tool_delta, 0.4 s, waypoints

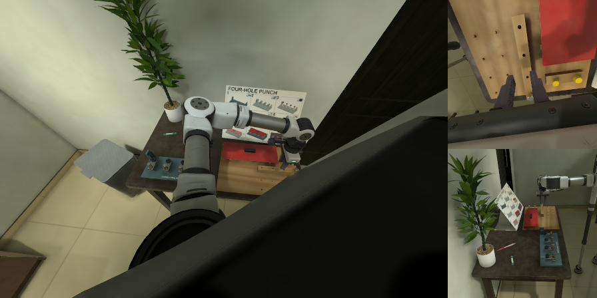R 274 600 367, -1 100 -1, 4 1 100, 28. Camera 704, 0 80 60, 100 0 0

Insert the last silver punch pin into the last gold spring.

R420503511500499500503
